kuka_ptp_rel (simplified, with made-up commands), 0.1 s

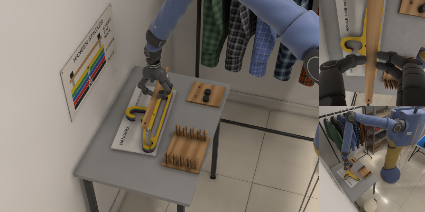R joints 2 110 -76 92 -17 18 -35, 192 -972 952, 0 0 -100, -57 82 1, 22, tips 0 -24 159, 15 20 160, -15 20 160. Torso joints 926. Base. Camera 1211 302 2504, -45 -55 -71, -75 66 -3

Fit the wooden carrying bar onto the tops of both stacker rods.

PTP_REL {A1 0.00, A2 -0.06, A3 -0.17, A4 0.29, A5 0.20, A6 -0.34, A7 0.08}
GRIP(7.4)
